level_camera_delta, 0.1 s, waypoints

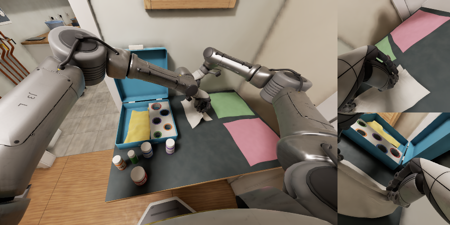R 147 448 614, 0 100 2, -98 0 -17, 0, tips 17 40 133, 26 53 135, 8 56 137, -11 51 131. L 172 450 446, 1 100 0, -99 1 -17, 0, tips 20 -54 129, 24 -69 133, 6 -47 133, -11 -57 131. Base. Head -12 46. Camera 541, 0 72 69, 100 0 0

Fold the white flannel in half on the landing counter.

R502488488501505503500t501518493i496489495m498490495 L502488489500500500500t500494498i499503500m500502499r500499500 B500500500 E499500
